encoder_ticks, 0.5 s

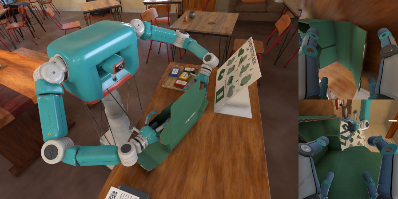R joints 31 37 -35 89 130 -51 -39, 469 -78 116, 6 100 -6, 70 0 71, 93, tips 0 -54 123, 54 0 123, 0 53 124, -54 0 123. L joints 45 57 -46 84 114 -69 -29, 481 237 58, -5 -71 -70, -67 54 -50, 126, tips 0 73 123, 73 0 123, 0 -73 123, -73 0 123. Torso joints 406. Base. Camera 768 -484 719, -49 56 -67, 79 60 -8
2406,2470,1655,3058,3524,1462,1604,93,0,-54,123,54,0,123,0,53,124,-54,0,123,2557,2702,1524,3009,3341,1263,1712,126,0,73,123,73,0,123,0,-73,123,-73,0,123,406,0,0,2048

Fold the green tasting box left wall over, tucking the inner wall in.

2400,2460,1655,3042,3527,1453,1592,98,0,-58,122,54,0,123,0,53,123,-62,0,122,2509,2627,1564,2968,3450,1290,1627,126,0,72,123,73,0,124,0,-74,123,-73,0,123,405,0,0,2048
